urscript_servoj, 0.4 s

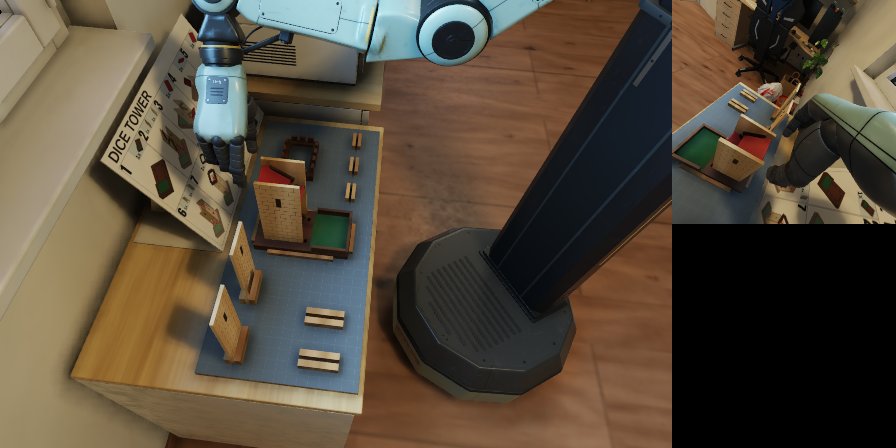R joints 34 38 60 38 -100 -83, 635 -223 949, -6 4 -100, 54 84 0, 39, tips 19 16 149, 19 96 150, 8 52 90, -13 48 80. Torso joints 749. Base. Camera 735 295 1527, -26 -49 -83, -90 44 3
servoj([0.5885, 0.6646, 1.0436, 0.6600, -1.7511, -1.4535])
rq_move(169)
set_thumb([0.019, 0.016, 0.149])
set_index([0.019, 0.096, 0.150])
set_middle([0.008, 0.052, 0.090])
set_ring([-0.013, 0.048, 0.080])
set_torso([0.749])
set_base([0.000, 0.000, 0.0000])

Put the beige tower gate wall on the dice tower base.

servoj([0.5364, 0.5134, 1.4303, 0.6538, -1.7340, -1.4019])
rq_move(154)
set_thumb([0.019, 0.012, 0.149])
set_index([0.019, 0.100, 0.150])
set_ring([-0.013, 0.048, 0.079])
set_base([0.000, 0.000, 0.0001])
